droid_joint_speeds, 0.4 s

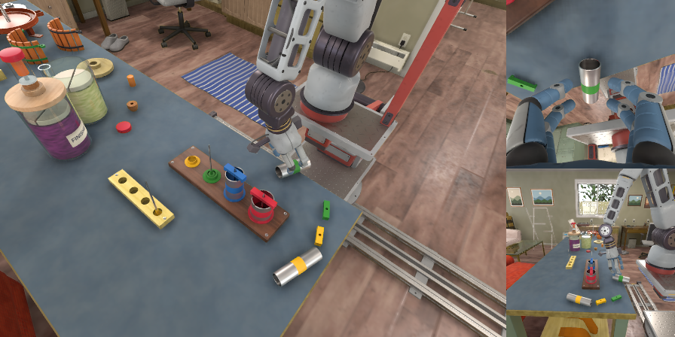R joints -2 22 139 14 39 103, 559 45 72, -34 14 -93, -39 -92 0, 51, tips 18 -34 147, 18 34 147, -18 34 147, -18 -34 146. Torso joints 391. Camera 1034 262 623, -52 -37 -77, -64 77 6

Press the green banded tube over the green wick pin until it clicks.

[0.00, 0.17, 0.01, 0.06, -0.17, -0.07, 0.59, 0.000, 0.000, 0.000, 0.000, 0.000, 0.000, 0.000, 0.000, 0.000, 0.000, 0.000, 0.000, 0.000]
